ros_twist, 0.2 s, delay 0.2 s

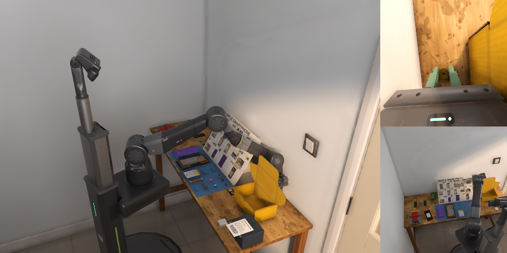R 546 -548 19, -10 -29 -95, -95 31 0, 25. Base. Camera -641 -1240 1195, 57 66 -49, 75 -66 -1

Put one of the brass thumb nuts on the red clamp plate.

twist: {linear: {x: 0.001, y: 0.001, z: 0.188}, angular: {x: 0.00, y: 0.00, z: 0.00}}
gripper: {position: 0.020}
cmd_vel: {linear: {x: 0.000, y: 0.000}, angular: {z: 0.00}}
